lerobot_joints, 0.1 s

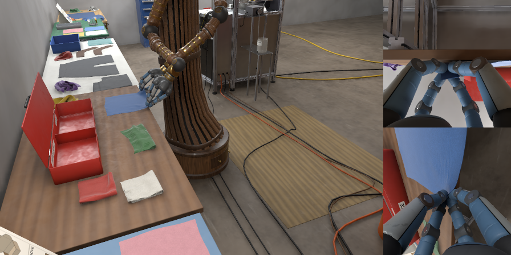R joints -11 -33 36 106 -23 -89 -29, 117 -642 877, -40 -55 -73, 88 0 -48, 0, tips 0 -10 182, 14 3 181, 2 10 184, -11 -2 184. L joints -52 48 -109 58 2 -1 12, -60 -512 878, -48 -66 -57, 81 -9 -58, 11, tips 0 16 176, 14 0 175, 0 -15 175, -14 0 175. Torso joints 621. Base. Camera 1195 -1753 1599, -50 70 -51, 83 56 -3
{"right_j1.pos": -11.0, "right_j2.pos": -33.0, "right_j3.pos": 36.3, "right_j4.pos": 105.6, "right_j5.pos": -22.9, "right_j6.pos": -89.3, "right_j7.pos": -28.7, "right_grip.pos": 0, "right_thumb_x.pos": 0.0, "right_thumb_y.pos": -10.1, "right_thumb_z.pos": 181.9, "right_index_x.pos": 14.3, "right_index_y.pos": 2.7, "right_index_z.pos": 181.0, "right_middle_x.pos": 2.2, "right_middle_y.pos": 9.6, "right_middle_z.pos": 183.6, "right_ring_x.pos": -10.9, "right_ring_y.pos": -2.0, "right_ring_z.pos": 184.1, "left_j1.pos": -52.2, "left_j2.pos": 48.1, "left_j3.pos": -109.0, "left_j4.pos": 57.9, "left_j5.pos": 2.2, "left_j6.pos": -1.4, "left_j7.pos": 11.6, "left_grip.pos": 6, "left_thumb_x.pos": 0.0, "left_thumb_y.pos": 15.9, "left_thumb_z.pos": 176.2, "left_index_x.pos": 13.9, "left_index_y.pos": 0.2, "left_index_z.pos": 175.3, "left_middle_x.pos": -0.1, "left_middle_y.pos": -14.6, "left_middle_z.pos": 175.2, "left_ring_x.pos": -13.5, "left_ring_y.pos": -0.3, "left_ring_z.pos": 174.9, "t1.pos": 621.0, "forward.pos": 0.0, "left.pos": 0.0, "turn_left.pos": 0.0}

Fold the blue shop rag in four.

{"right_j1.pos": -10.9, "right_j2.pos": -33.2, "right_j3.pos": 36.4, "right_j4.pos": 106.4, "right_j5.pos": -22.8, "right_j6.pos": -89.8, "right_j7.pos": -29.0, "right_grip.pos": 0, "right_thumb_x.pos": 0.0, "right_thumb_y.pos": 11.0, "right_thumb_z.pos": 168.8, "right_index_x.pos": -12.6, "right_index_y.pos": -0.3, "right_index_z.pos": 165.0, "right_middle_x.pos": 0.3, "right_middle_y.pos": -20.6, "right_middle_z.pos": 166.7, "right_ring_x.pos": 20.7, "right_ring_y.pos": 0.2, "right_ring_z.pos": 166.1, "left_j1.pos": -51.7, "left_j2.pos": 48.5, "left_j3.pos": -109.5, "left_j4.pos": 58.9, "left_j5.pos": 2.4, "left_j6.pos": -2.0, "left_j7.pos": 11.8, "left_grip.pos": 4, "left_thumb_x.pos": 0.0, "left_thumb_y.pos": 14.9, "left_thumb_z.pos": 175.6, "left_index_x.pos": 12.3, "left_index_y.pos": 0.1, "left_index_z.pos": 174.5, "left_middle_x.pos": 0.0, "left_middle_y.pos": -12.9, "left_middle_z.pos": 174.4, "left_ring_x.pos": -12.1, "left_ring_y.pos": -0.3, "left_ring_z.pos": 174.3, "t1.pos": 621.0, "forward.pos": 0.0, "left.pos": 0.0, "turn_left.pos": 0.0}
